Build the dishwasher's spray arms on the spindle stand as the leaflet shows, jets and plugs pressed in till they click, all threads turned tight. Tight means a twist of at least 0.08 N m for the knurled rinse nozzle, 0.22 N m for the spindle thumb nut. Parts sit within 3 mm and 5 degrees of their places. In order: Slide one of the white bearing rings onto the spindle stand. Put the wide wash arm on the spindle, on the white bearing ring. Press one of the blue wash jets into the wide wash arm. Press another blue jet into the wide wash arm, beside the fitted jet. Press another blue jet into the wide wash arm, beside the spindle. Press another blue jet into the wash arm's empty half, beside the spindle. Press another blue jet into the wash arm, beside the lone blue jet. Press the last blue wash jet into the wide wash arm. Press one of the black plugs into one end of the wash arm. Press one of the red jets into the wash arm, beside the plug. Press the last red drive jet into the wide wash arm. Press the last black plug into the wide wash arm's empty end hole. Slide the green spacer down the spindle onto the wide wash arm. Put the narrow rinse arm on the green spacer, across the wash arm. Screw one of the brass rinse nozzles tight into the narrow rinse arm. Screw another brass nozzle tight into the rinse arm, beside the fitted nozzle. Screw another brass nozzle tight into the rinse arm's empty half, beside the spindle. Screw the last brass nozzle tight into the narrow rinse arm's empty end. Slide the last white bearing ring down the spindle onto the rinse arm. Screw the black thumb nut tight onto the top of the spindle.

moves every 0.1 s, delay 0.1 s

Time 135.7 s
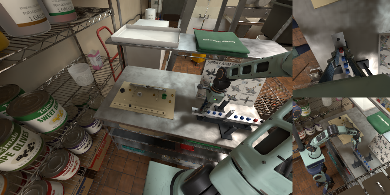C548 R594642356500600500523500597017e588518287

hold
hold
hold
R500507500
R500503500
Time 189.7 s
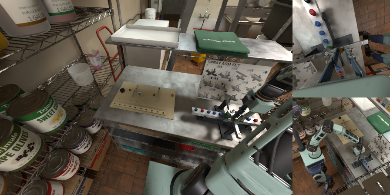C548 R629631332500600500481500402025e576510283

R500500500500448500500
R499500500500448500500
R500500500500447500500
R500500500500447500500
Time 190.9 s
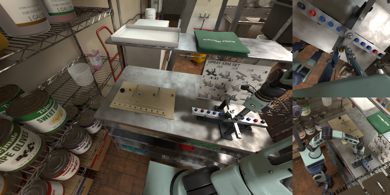C548 R629631332500600500579500561025e589513270

R500501500500447500500
R500500500500447500500
R500500500500447500500e514509487
R500500500500446500500
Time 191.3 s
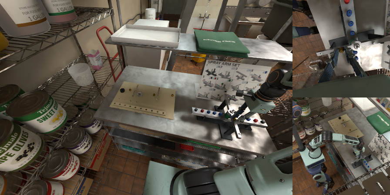C548 R629631332500600500510500599025e594516265

R500500500500448500500
R500500500500460500500
R500500500500480500500
hold
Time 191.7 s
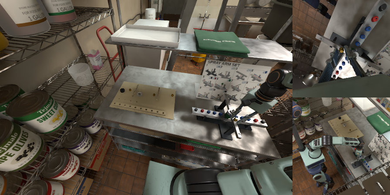C548 R629631332500600500446500584025e599520260

hold
R500500500500501500475
hold
hold
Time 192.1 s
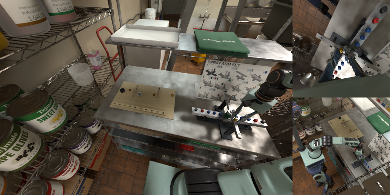C548 R629631332500600500446500584018e600520260

hold
R500500500500504500500
R500500500500523500500
R500500500500542500500
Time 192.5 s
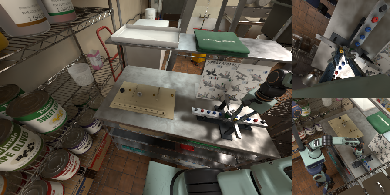C548 R629631332500600500452500588017e600520260

R500500500500550500500
R500500500500552500500e488492510
R500500500500553500500
R500500500500553500500
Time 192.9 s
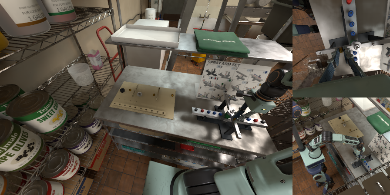C548 R629631332500600500526500597017e594516265

R500500500500553499500
R500500500500553499500
R500500500500553500500
R500500500500553500500e492497508
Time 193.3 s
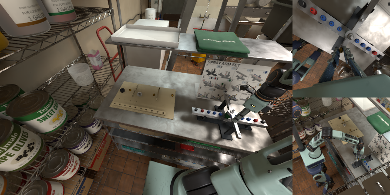C548 R629631332500600500588500547017e589513270

R500500500500553500500
R500500500500553500500
R500500500500553500500
R500500500500553500500
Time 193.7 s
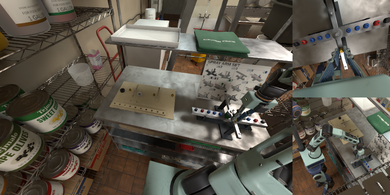C548 R629631332500600500595500469017e585511274

R500500500500553500500
R500500500500553500500
R500500500500553500500
R500500500500553500500
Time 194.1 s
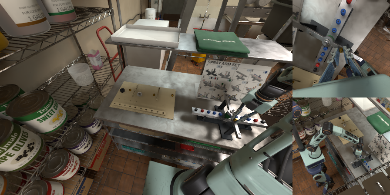C548 R629631332500600500543500410017e580510278

R500501500500553500500
R500501500500553500500e494500507
R500501500500553500500
R500501500500552500500
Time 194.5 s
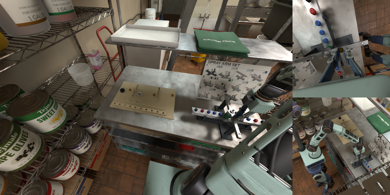C548 R629631332500600500464500407017e577510282

R500501501500552500500
R500501501500554500500
R500501501500553500500
R500501500500552500500
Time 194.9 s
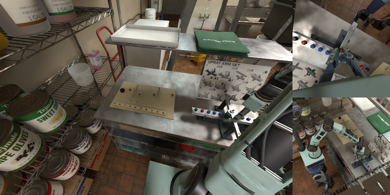C548 R629631332500600500408500462017e573510287

R500501500500552500500e494500507
R500501500500550500500
R500501500500531500500
R500501500500510500500
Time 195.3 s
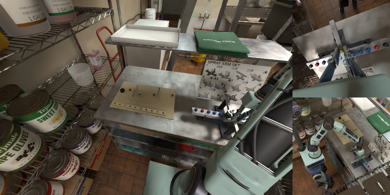C548 R629631332500600500406500534017e570511290

hold
R500501500500500500500
hold
R500501500500500500510
R500501500500500500508
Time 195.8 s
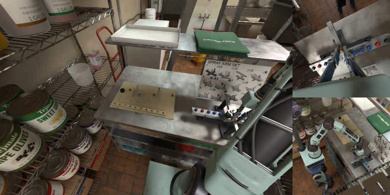C548 R629631332500600500407500537017e569511291

hold
hold
R501499500500496500500
R501499500500479500500
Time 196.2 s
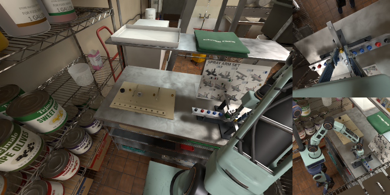C548 R629631332500600500407500537025e569511291

R500500500500460500500
R500500500500452500500
R500500500500451500500
R500500500500451500500
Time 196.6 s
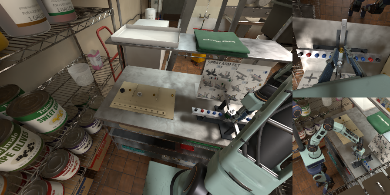C548 R629631332500600500402500479025e572510289

R500500500500451500500
R500500500500451500500e509500489
R500500500500450500500
R500500500500451500500
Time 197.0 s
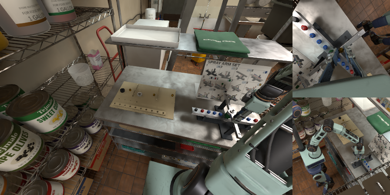C548 R629631332500600499443500418025e575510285

R500500500500451500500
R500500500500450500500
R500500500500450500500
R500500500500451500500
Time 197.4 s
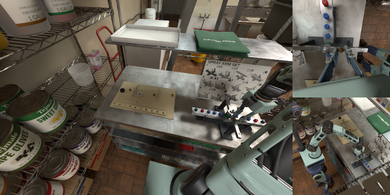C548 R629631332500600500516500401025e578510281

R500500500500452500500e511502490
R500500500500451500500
R500500500500450500500
R499500500500450500500
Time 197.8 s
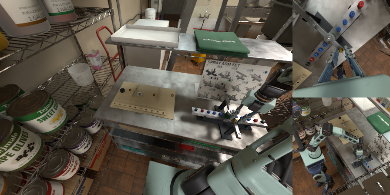C548 R629631332500600500579500438025e582511277

R500500500499451500500
R500500499499451500500
R500500500500454500500
R500500500500472500500
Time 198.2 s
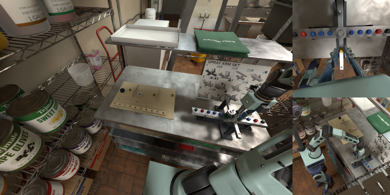C548 R629631332500600500600500508025e585512273

R500500500500491500500
hold
hold
R500500500500500500475
hold
